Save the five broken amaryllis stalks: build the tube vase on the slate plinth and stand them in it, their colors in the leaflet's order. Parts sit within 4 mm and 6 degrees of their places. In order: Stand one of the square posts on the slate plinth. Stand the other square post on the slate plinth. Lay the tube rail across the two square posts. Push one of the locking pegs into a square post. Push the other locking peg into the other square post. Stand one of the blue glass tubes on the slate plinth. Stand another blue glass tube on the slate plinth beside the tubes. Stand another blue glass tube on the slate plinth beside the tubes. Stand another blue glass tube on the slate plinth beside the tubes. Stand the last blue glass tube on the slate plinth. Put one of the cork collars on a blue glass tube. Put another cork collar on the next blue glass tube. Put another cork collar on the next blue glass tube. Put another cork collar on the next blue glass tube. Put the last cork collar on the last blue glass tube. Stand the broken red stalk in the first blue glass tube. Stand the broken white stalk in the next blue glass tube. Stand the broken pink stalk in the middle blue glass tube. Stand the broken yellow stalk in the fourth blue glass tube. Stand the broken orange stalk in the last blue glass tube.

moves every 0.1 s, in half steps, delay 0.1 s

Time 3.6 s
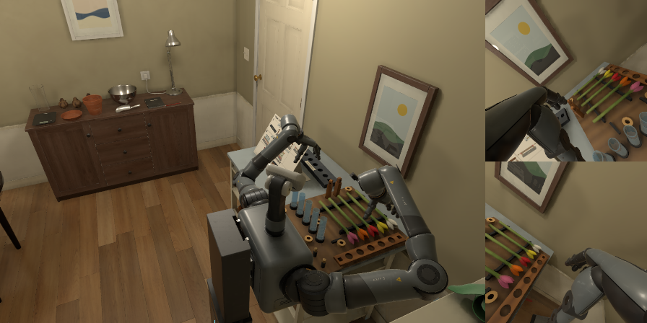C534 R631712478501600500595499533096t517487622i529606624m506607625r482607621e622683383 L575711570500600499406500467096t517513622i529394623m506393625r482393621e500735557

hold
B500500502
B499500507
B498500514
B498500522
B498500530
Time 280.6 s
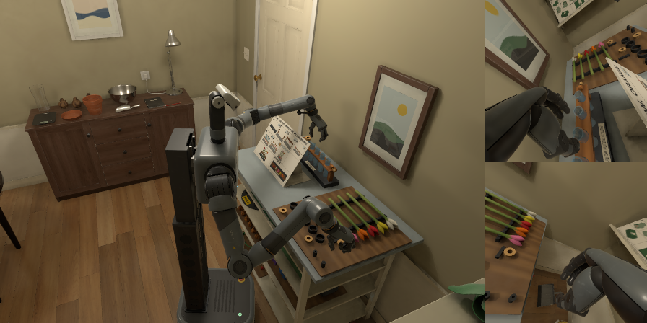C534 R593741460500600500600500498025t517526623i525567625m506568625r487540567e497745444 L609737665498600501428498569049t517486624i527421625m506421625r487460567e510701661

L495500390498530499500e508512495
L488502392500530500500
L481500393500530500500
L474500395498530499500
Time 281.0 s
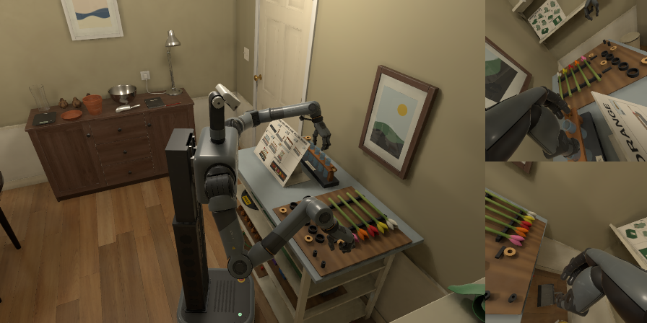C534 R593741460500600500600500498025t517526623i525567625m506568625r487540567e498745444 L608737641498600502445498584049t517486624i527421625m506421625r487460567e511703660

L468500395498532499500
L463500397499532502500
L455500401499530502500
L451500401497530501500
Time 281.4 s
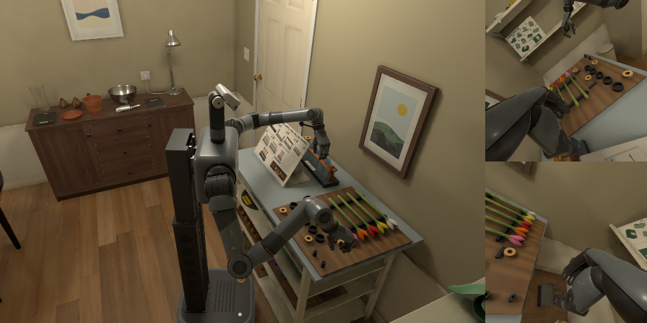C534 R593740460500600500600500498025t517526623i525567625m506568625r487540567e498745444 L602737618499600502466498594049t517486624i527421625m506421625r487460567e513707659

L445500406498530499500e503504497
L439500410498530499500e503504497
L433500414497530501500
L430502417497530501500
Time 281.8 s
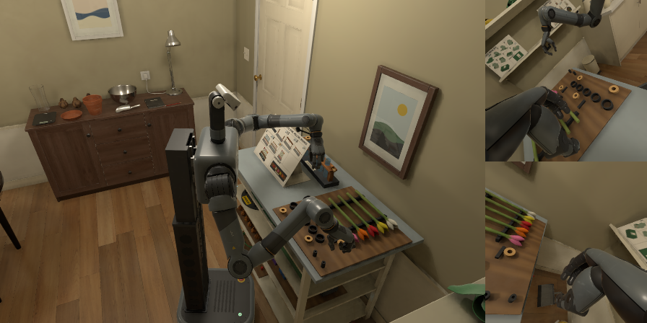C534 R593741460500600500600500498025t517526623i525567625m506568625r487540567e498745444 L590737597500600502488498599049t517486624i527421625m506421625r487460567e513708658

L427502420499530502500
L421500424499530502500
L416500431497530501500
L413506434497530501500
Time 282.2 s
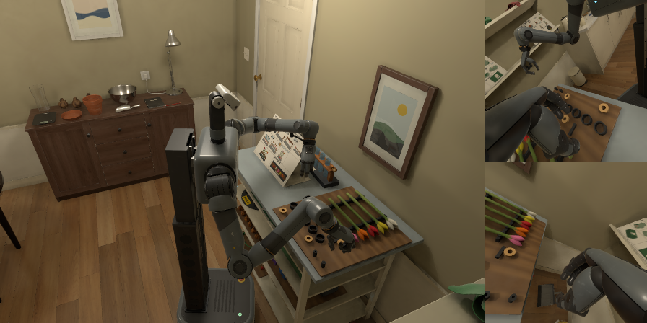C534 R593741460500600500600500498025t517526623i525567625m506568625r487540567e498745444 L574737580500600502511498599049t517486624i527421625m506421625r487460567e514711656

L416520440498530499500
L422540446498528499500
L440566459497520501500
L463588474499512502500
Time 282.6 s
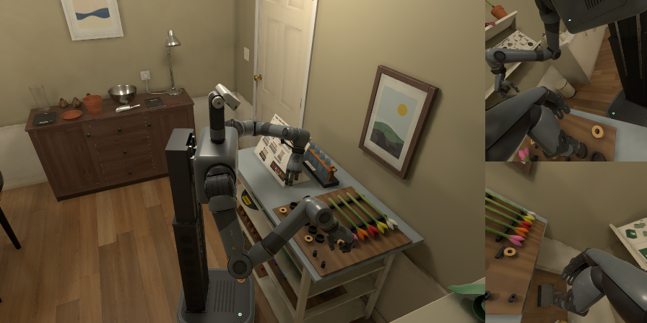C534 R593740460500600500600500498025t517526623i525567625m506568625r487540567e498745444 L556742566501600501533499595049t517486624i527421625m506421625r487460567e514715655

L483602488
L495606496
L500602500498500499500
L499592502
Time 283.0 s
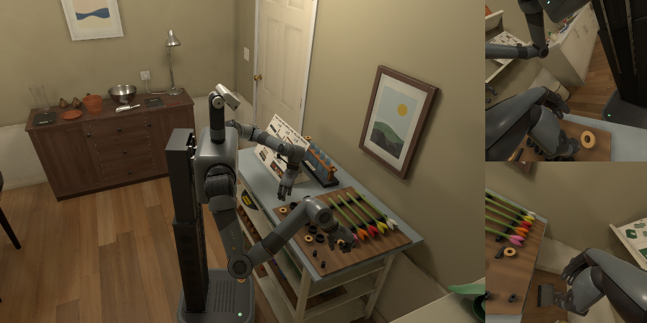C534 R593741460500600500600500498025t517526623i525567625m506568625r487540567e498745444 L551763563499600501538500593049t517486624i527421625m506421625r487460567e510723653

L499570502
L500548500
L500522500
L500506500
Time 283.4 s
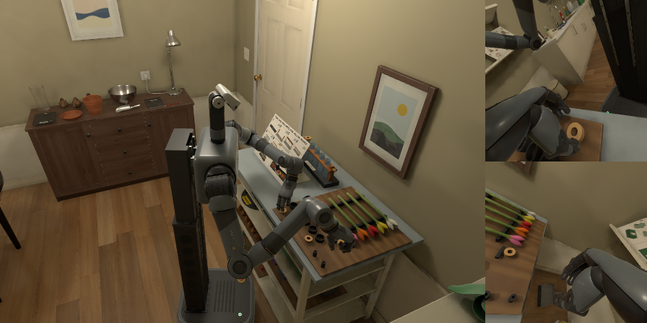C534 R593740460500600500600500498025t517526623i525567625m506568625r487540567e498745444 L551779563500600500538500593049t517486624i527421625m506421625r487460567e506728651

hold
hold
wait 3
L503516499
L504532499
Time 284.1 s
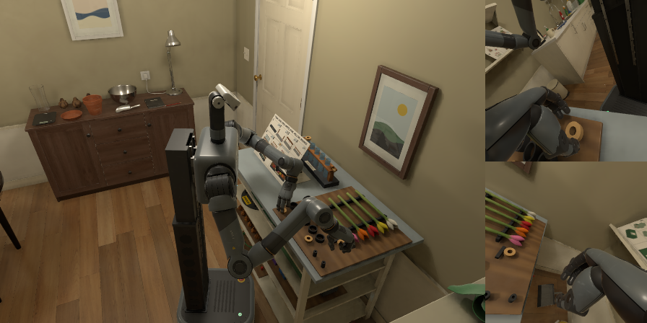C534 R593741460500600500600500498025t517526623i525567625m506568625r487540567e498745444 L551780563500600500538500593049t517486624i527421625m506421625r487460567e506728651

L504534499
L504528501
L500516500
L498506499
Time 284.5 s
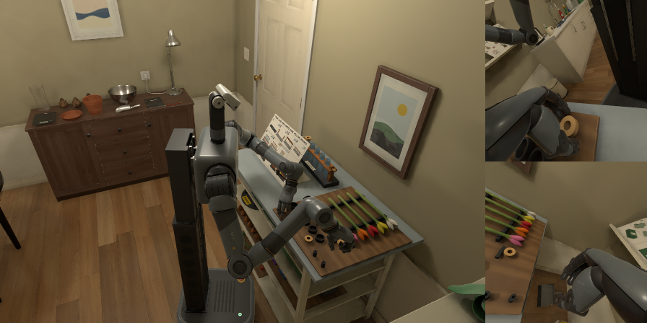C534 R593741460500600500600500498025t517526623i525567625m506568625r487540567e498745444 L552787563500600500538500593049t517486624i527421625m506421625r487460567e506730649

hold
hold
Lt500494500i499505500m500506500
Lt500488500i499511500m500512500
Lt500488500i499512500m500512500
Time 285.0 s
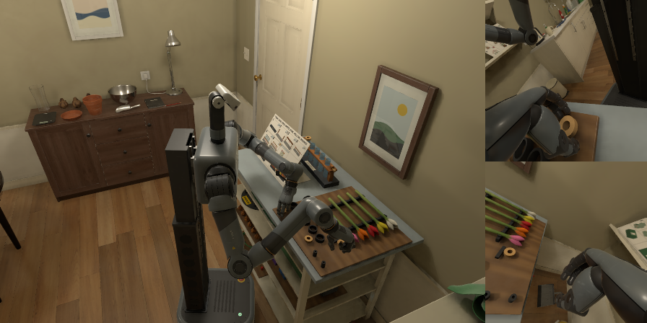C534 R593741460500600500600500498025t517526623i525567625m506568625r487540567e498745444 L552787563500600500538500593048t517485624i526421625m506422625r487460567e506731649

L500500500t500497499i500501500m500502499
Lt501493498i500501499m500502498r500500498
Lt501487497i500504499m500505498r500500497
Lt501485497i499507499m500507498
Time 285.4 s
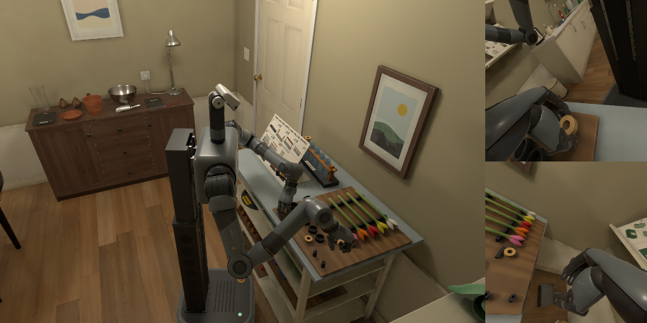C534 R593741460500600500600500498025t517526623i525567625m506568625r487540567e498745444 L552787563500600500538500593033t517478623i526428625m506429624r487460566e506731649

Li499508499m500508498r500500497
Lt501486497i499509498m500509497r500500497
hold
Lr500500497
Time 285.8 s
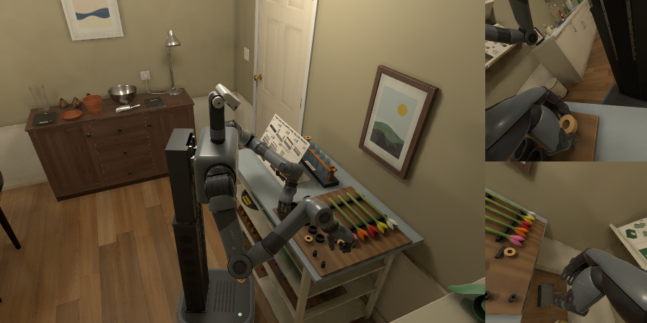C534 R593741460500600500600500498025t517526623i525567625m506568625r487540567e498745444 L552787563500600500538500593030t517476623i526429625m506430624r487460562e506731649

hold
hold
L500476500i499507499m500508498r500499498
L500450500
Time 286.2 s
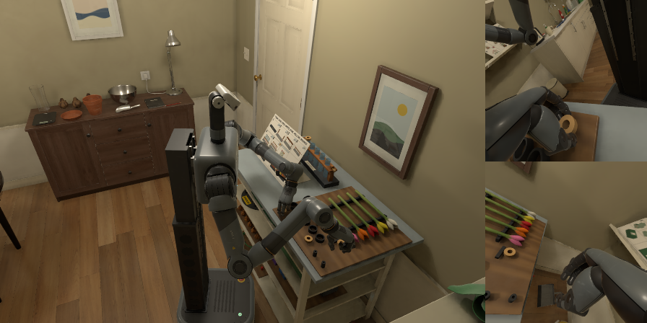C534 R593741460500600500600500498025t517526623i525567625m506568625r487540567e498745444 L552787563500600500538500593030t517476623i526430624m506430624r487460559e506731649

L500424500
L500406500r500499498
L500396500
L503394503
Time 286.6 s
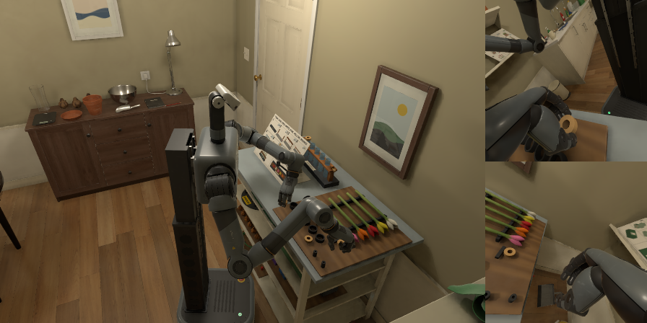C534 R593741460500600500600500498025t517526623i525567625m506568625r487540567e498745444 L552769563500600500538500593030t517476623i526430625m506430625r487458557e508726652

L516396510502496501500
L530404522502490501500
L553428536501484498500
L575452551501480498500
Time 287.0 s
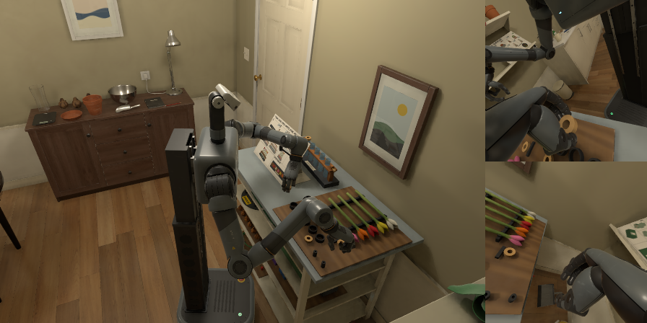C534 R593741460500600500600500498025t517526623i525567625m506568625r487540567e498745444 L557747566501600501533499594030t517476623i526430625m506430625r487458556e513718654

L585476559501476498500
L588492562501474496500
L587500566502474494500
L583500571502474494500
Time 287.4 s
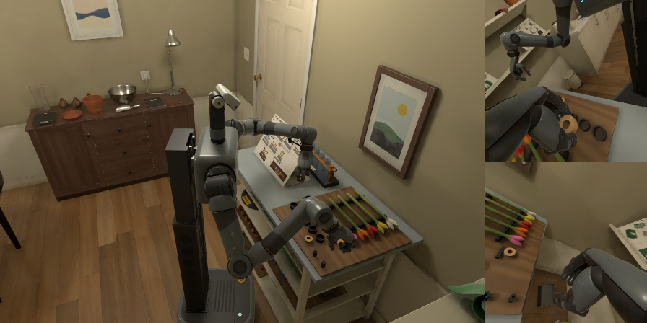C534 R593741460500600500600500498025t517526623i525567625m506568625r487540567e498745444 L575743579503600502515498599030t517476623i526430625m506430625r487458556e514714656

L577500575502474494500
L573500580501474496500
L569498585501474496500
L564498587501472496500
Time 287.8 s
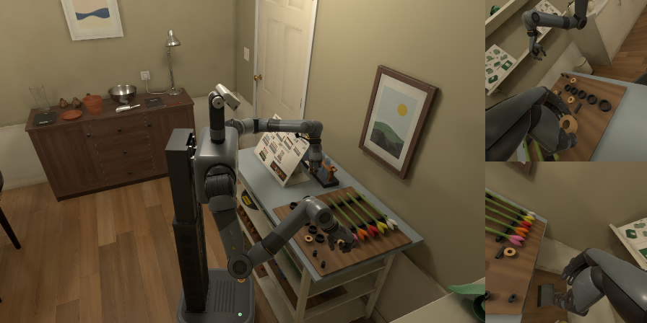C534 R593741460500600500600500498025t517526623i525567625m506568625r487540567e498745444 L592743595505600503496497600030t517476623i526430625m506430625r487458556e514712656

L559500590501472496500
L553500594501474496500
L545498597501474498500
L540500600501472498500
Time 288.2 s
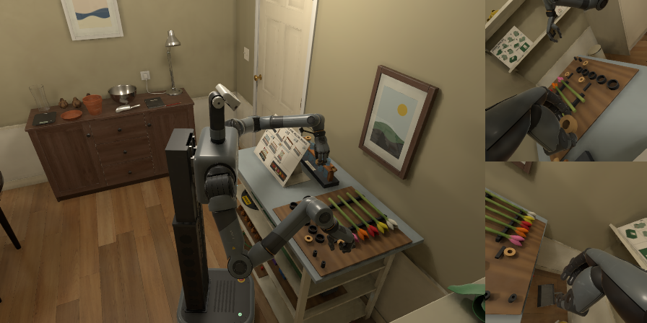C534 R593741460500600500600500498025t517526623i525567625m506568625r487540567e498745444 L604743616506600504476497597030t517476623i526430625m506430625r487458556e514710657

L535500602500472500500
L528498606500472500500e500482506
L521498607500472500500e497480508
L514500607498472499500e495484507
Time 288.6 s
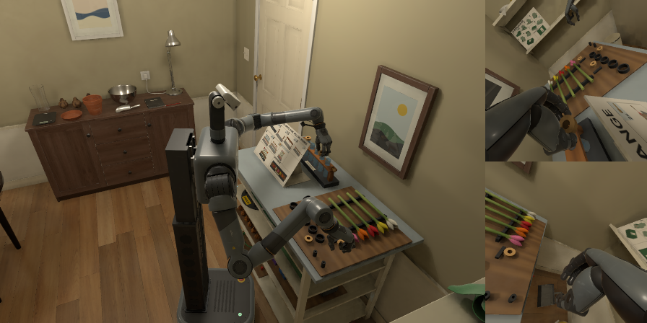C534 R593740460500600500600500498025t517526623i525567625m506568625r487540567e497745444 L611743638504600505456498590030t517476623i526430625m506430625r487458556e514707658

L508500607497472501500
L501498609497472501500
L493498608497472501500
L487500606497472503500
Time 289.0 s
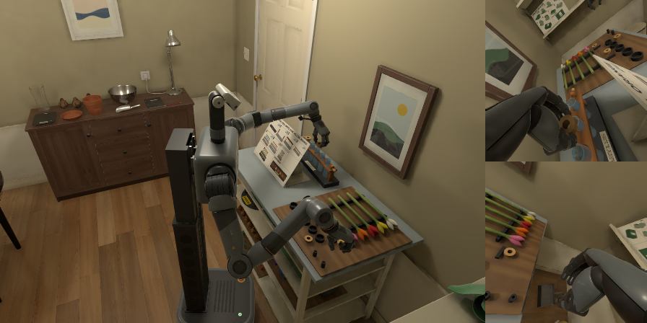C534 R593741460500600500600500498025t517526623i525567625m506568625r487540567e497745444 L612743662503600503438499579030t517476623i526430625m506430625r487458556e513704659

L483506598497474503500
L484516584497478503500
L492528552497486501500
L498532523500494500500
